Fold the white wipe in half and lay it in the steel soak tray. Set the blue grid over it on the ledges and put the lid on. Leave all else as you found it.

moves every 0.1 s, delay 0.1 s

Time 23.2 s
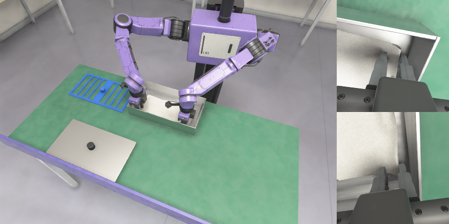C553 R463720420500600500463500407022e443645499 L523721396500600500463500407022e592633433

R501453502 L505453500e511478504
R502457504500499500500 L512456498e517477502
R504468508500498500500 L527466496e527474499
R507480513500497500500 L542477494e536472498
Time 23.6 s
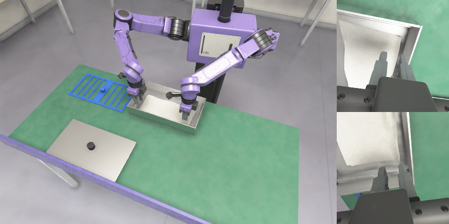C553 R463704421500600500464500407022e443642503 L525705396500600500463500407022e598625434

R509490517501496500500 L555487492e544472496
R510496519501496500500 L561492490e549475497
R510499520501496500500 L564495490e551479498
R510501521500496500500 L565496490e551482500
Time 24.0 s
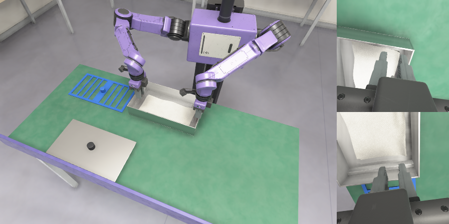C553 R466701427500600500468500405022e442644508 L544699393499600499463499407022e615615433

R510500521500496500500 L566496490e551485502
R510500521500496500500 L566496490e550489504
R511500521501496500500 L566497490e550492506
R511500521501496500500 L566497490e549495507
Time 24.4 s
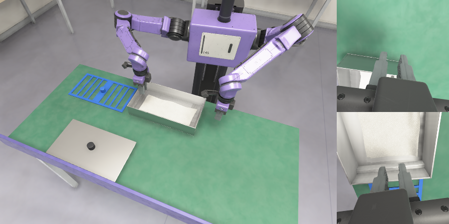C553 R470701434500600499473499404022e441650514 L567698389499600499463499407022e633610434

R511500521501495500500 L566497490e548497509
R510500520500496500500 L566497490e547499511
R510500520500496500500 L566496490e546502512
R510500520500496500500 L566496490e545504513
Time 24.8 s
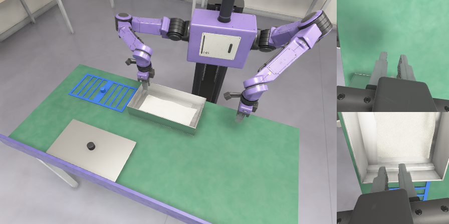C553 R474701441500600499478500403022e440657519 L590696385499600500463499407022e650610437

R510500521501496500500 L566496490e543507514
R510500521501496500500 L565497490e540509515
R509500520501496500500 L563497490e537510515
R509500518500496500500 L559497491e533510514
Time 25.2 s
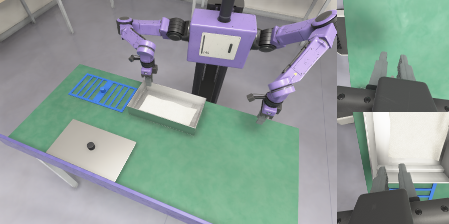C553 R477701449500600500483500402022e441665523 L612695381499600500463499407022e666613442

R507500515500497500500 L549498493e525509512
R505500512500498500500 L537499494e518507509
R503500508501498500500 L526499496e511505506
R502500505 L517499497e507503503
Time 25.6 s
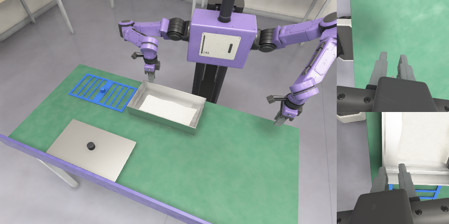C553 R480701454500600499486499401022e442669526 L628694378499600500463499407022e674616446

R502500503 L510500498e504502502
L505500499
hold
hold
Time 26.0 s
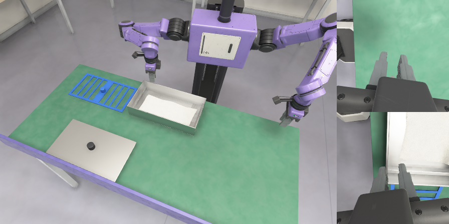C553 R481701455500600500487500401022e442669526 L632694377500600500463500407022e675616446

hold
B500500498
B500500491
B500500481
B500500471
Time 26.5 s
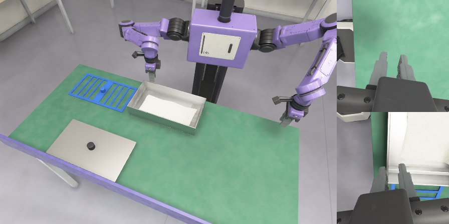C553 R480701456500600500486500401022e442669529 L630694377500600500461500408022e673616444

R498500501 L498500500 B500500462
B500500453
B500500445
B500500439
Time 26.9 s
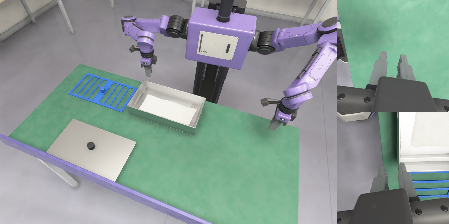C553 R473701469500600500474500403022e445670547 L612694371500600500451500413022e662616431

L499499500 B500500433
R500500501 B500500427
B500500422
B500500420
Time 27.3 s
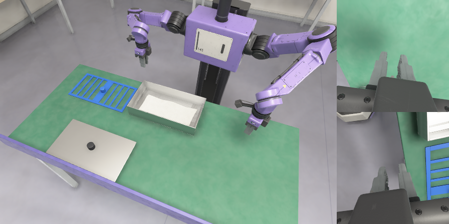C553 R465701491500600500455500411022e455670574 L582694367500600500434500425022e642616415

B500500418
L500500500 B500500417
B500500417
B500500420
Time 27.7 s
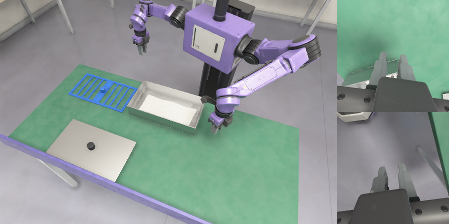C553 R463701519500600500434500425022e473670602 L545694370500600500418500443022e615616402

B500500423
B500500427
L501500500 B500500432
B500500438
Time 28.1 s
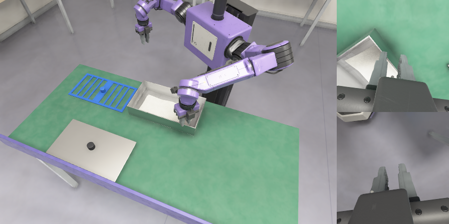C553 R466701545500600500419500441022e494670623 L513694381500600500407500463022e589616397

B500500445
B500500453
R500500499 L501500499 B500500462
B500500472
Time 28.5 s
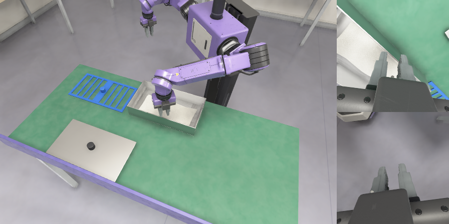C553 R472701562500600500411500455022e510670634 L493694393500600500402500478022e572616396

B500500481
R500500499 L501500499 B500500491
L501500499 B504500497
R500500499 B513500501
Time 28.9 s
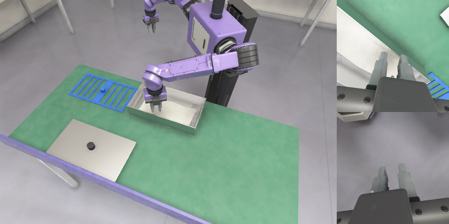C553 R474701566500600500409500459022e514670636 L487694397500600500401500483022e568616396

B526500501
L497502499 B538500501
B548500500
B556500500
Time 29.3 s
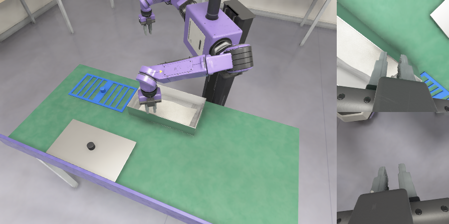C553 R463701562500600500409500459022e500670631 L476693392500600500401500483022e554616391

B562500500
B565500501
B565500500
B563500500
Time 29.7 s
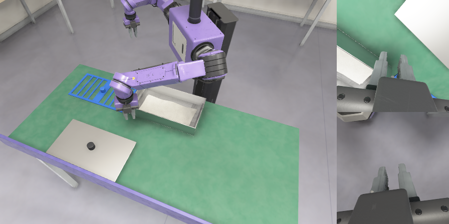C553 R437701553500600500409500459022e474669622 L451694383500600500401500483022e529616382

B559500500
B552500500
B543500500
B532500500
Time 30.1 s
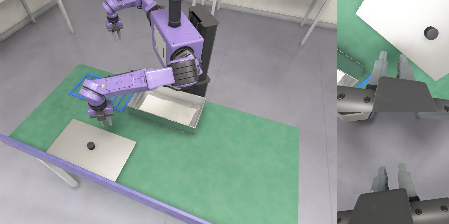C553 R414701545501600500409501459022e453669614 L428694375500600500401500483022e507616374

B520500500
B508500501
B501500507
B499500517
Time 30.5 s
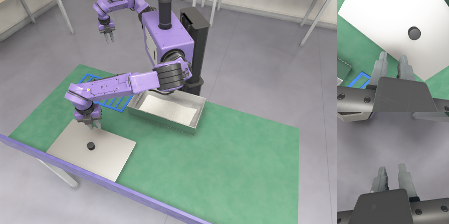C553 R407701542501600500409501459022e448669612 L421694372500600500401500483022e502616372

B499500530
R499500498 L500501498 B500500541
R499500498 B500500552
L501500498500499500500 B500500560
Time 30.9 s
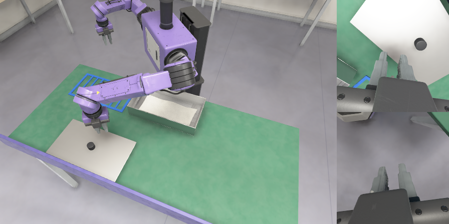C553 R403701532500600500413500450022e434669604 L434694365500600500404500473022e517616372

L502500499 B500500567
B500500573
R500500499 L501500500 B500500577
B500500579
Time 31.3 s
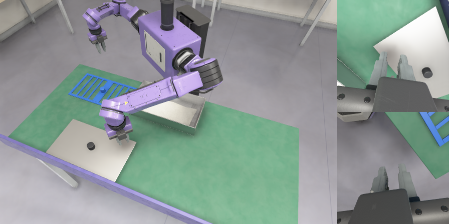C553 R398701509500600500425500433022e412669585 L462694351500600500412500453022e543616377

B500500580
B500500579
B500500575
B500500569
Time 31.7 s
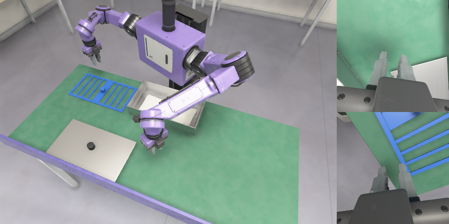C553 R397701482500600500443500418022e393669560 L497694344500600500425500434022e569616387

B500500563
B500500555
L499500500 B500500545
B500500535
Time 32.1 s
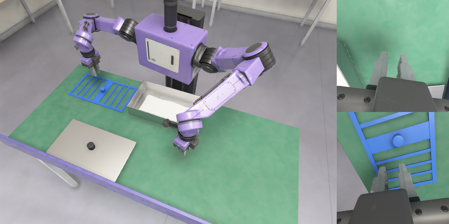C553 R401701462500600500459500409022e384669539 L523694344500600500438500422022e585616398

R499500501 B500500523
B500500511
R499500502 L498499500
hold
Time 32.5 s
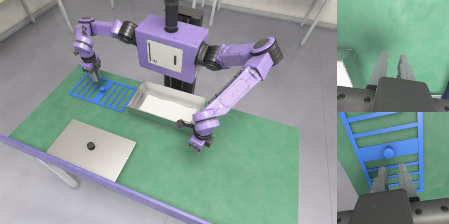C553 R403701456500600500464500407022e382669534 L532694345500600500443500418022e589616402

hold
hold
hold
R500509501500500500540
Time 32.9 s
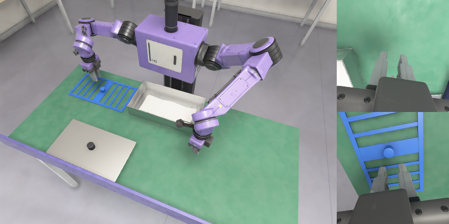C553 R403701456500600500464500407022e382670534 L531694345500600500443500418022e589616401

R500519502500500500540
R500527503500500500528
R500529503
R500525503
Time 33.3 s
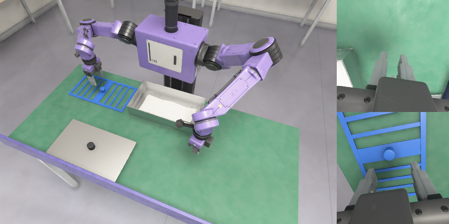C553 R402707457500600500464500407065e384674536 L531694345500600500442500418022e589616401

R501520502
R501511501
R500505501
hold
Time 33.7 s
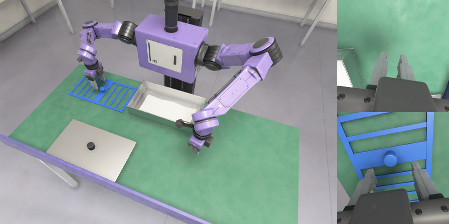C553 R403714458500600500464500407065e385677538 L531694345500600500442500418022e589616401

R500500500
R500500500500501500500
hold
hold
R501511501
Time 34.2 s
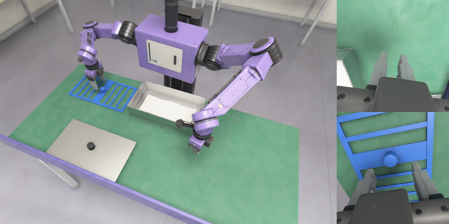C553 R403714458500600500463500407065e386678538 L531694345500600500442500418022e589616401

R501523502
R501529502e509519506
R501527502e510520505
R500523501
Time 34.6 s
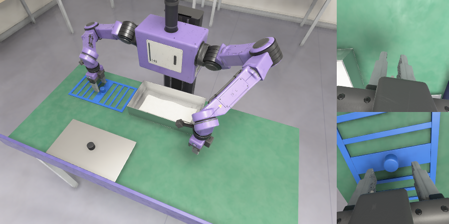C553 R403722458500600500463500407065e388683539 L531694345500600500442500418022e589616401

R501520500
R500513500
hold
R500502500
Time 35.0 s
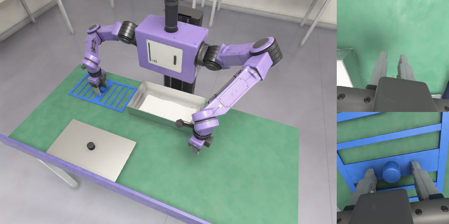C553 R403728458500600500463500407065e390686540 L531694345500600500443500418022e589616401

hold
hold
R500499500500500500460
R500499500500500500460
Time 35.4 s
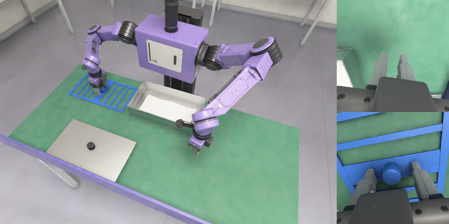C553 R403728458500600500463500407062e390686540 L531694345500600500442500418022e589616401

R500500500500500500460
R500500500500500500490
R500500500500500500490
R500500500500500500490
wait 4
R500486500
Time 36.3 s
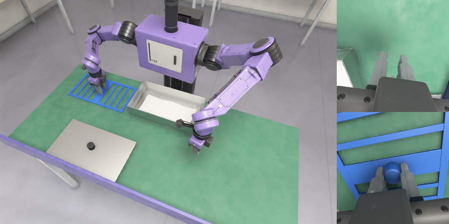C553 R403728458500600500463500407029e390686540 L531694345500600500442500418022e589616401

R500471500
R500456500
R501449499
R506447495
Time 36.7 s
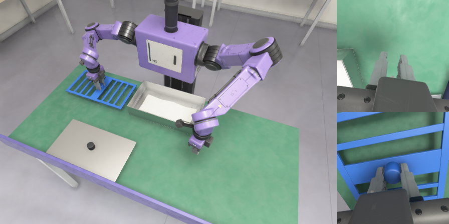C553 R403715458500600500463500407029e386679539 L531694345500600500443500418022e589616401

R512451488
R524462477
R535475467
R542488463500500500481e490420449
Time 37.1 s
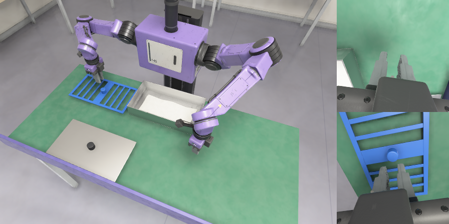C553 R410701451500600501463500407019e379658528 L531693345500600500442500418022e589616401

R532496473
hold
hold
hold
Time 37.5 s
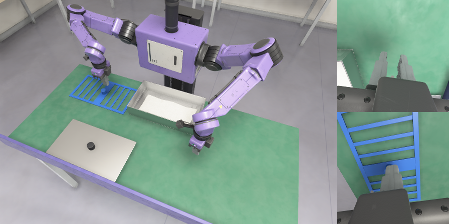C553 R418700444499600501463500407000e378644518 L531694344500600500443500418022e589616401

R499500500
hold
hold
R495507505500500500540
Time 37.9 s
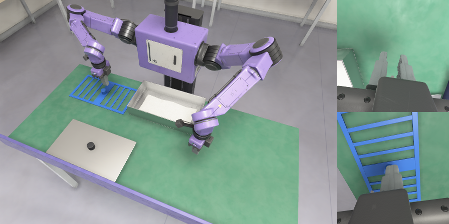C553 R418700444500600500463500407000e378644518 L531694344500600500442500418022e589616401

R488514511500500500540
R480522517500500500540
R477526519500500500525
R477527518
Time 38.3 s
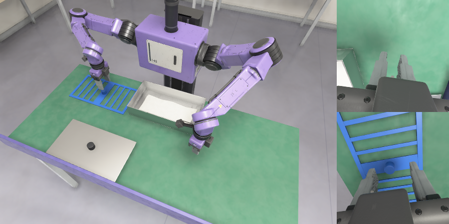C553 R412706449500600500463500407065e378656526 L531694345500600500442500418022e589616401

R480524517
R484519514
R488514510
R493508506
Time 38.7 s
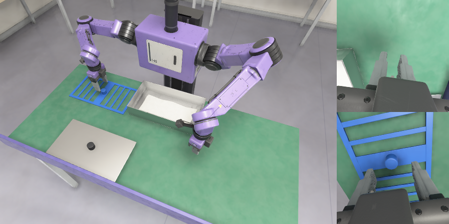C553 R406714454500600500463500407065e382669534 L531694345500600500443500418022e589616401

hold
hold
hold
R500511500
R500523500
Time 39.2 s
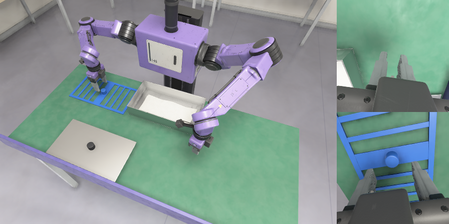C553 R405715455500600500463500407065e383670535 L531694345500600500443500418022e589616401

R500529500
R500527500
R500523500
R500519500
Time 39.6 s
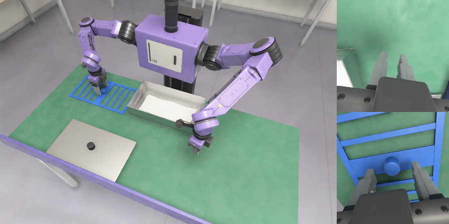C553 R405724455500600501463500407065e383671536 L531694345500600500442500418022e589616401

R500513500
R500506500
hold
hold
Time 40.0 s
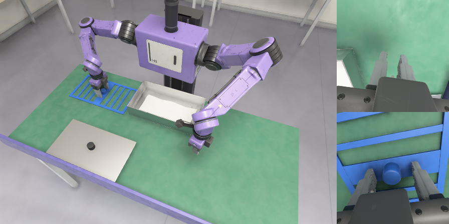C553 R405729455500600500463500407065e383671536 L531694345500600500442500418022e589616401

R500500500500500500460
R500500500500500500460
R500500500500500500460
R500500500500500500470
